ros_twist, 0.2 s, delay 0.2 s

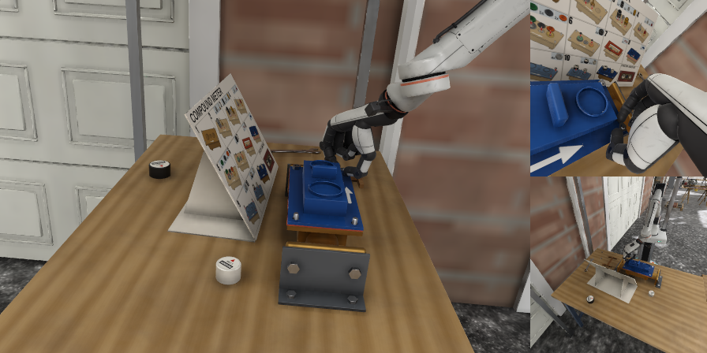R 621 -204 110, 2 -4 -100, 50 -86 5, 4, tips 25 49 154, 25 87 158, 9 61 105, -14 57 94, -31 55 84. Base. Camera 943 734 516, -14 -91 -40, -99 12 6

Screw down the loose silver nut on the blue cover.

twist: {linear: {x: -0.020, y: -0.028, z: 0.002}, angular: {x: 0.02, y: -0.02, z: -0.03}}
gripper: {position: 0.002}
thumb: {thumb_x: 0.000, thumb_y: 0.000, thumb_z: 0.000}
index: {index_x: 0.000, index_y: 0.000, index_z: 0.000}
middle: {middle_x: 0.000, middle_y: 0.000, middle_z: 0.000}
ring: {ring_x: 0.000, ring_y: 0.000, ring_z: 0.000}
little: {little_x: 0.000, little_y: 0.000, little_z: 0.000}
cmd_vel: {linear: {x: 0.000, y: 0.000}, angular: {z: 0.00}}
